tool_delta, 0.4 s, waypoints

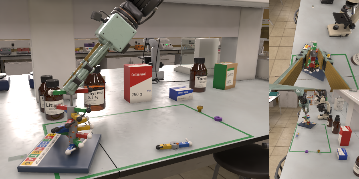R -187 165 719, -63 76 -18, -27 0 96, 29. Base. Camera 1296, 0 24 97, 100 -1 0

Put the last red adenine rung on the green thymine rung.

R498500502500500500471 B500500500
